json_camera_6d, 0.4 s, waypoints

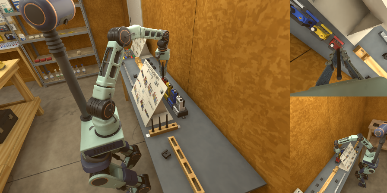R 137 -179 1152, 9 78 62, -96 -11 26, 13. Base. Camera 1590, -9 -79 -61
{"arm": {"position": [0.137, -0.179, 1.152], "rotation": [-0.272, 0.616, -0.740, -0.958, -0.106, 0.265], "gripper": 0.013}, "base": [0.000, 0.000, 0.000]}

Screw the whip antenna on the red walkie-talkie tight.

{"arm": {"position": [0.138, -0.180, 1.151], "rotation": [-0.272, 0.616, -0.740, -0.958, -0.106, 0.265], "gripper": 0.026}, "base": [0.000, 0.000, 0.000]}
